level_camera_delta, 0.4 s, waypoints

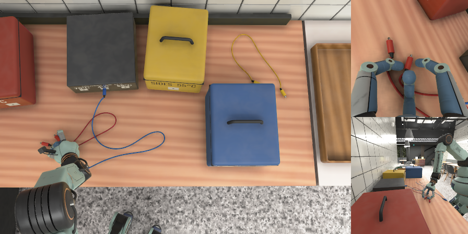R -433 1187 128, -48 69 54, 75 1 66, 28, tips 0 -22 135, 20 11 147, 18 -11 95. Base. Camera 1192, 1 98 18, 100 -2 0

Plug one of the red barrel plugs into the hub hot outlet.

R500500500500500500491t500503502i490494501m500500501 B500500500
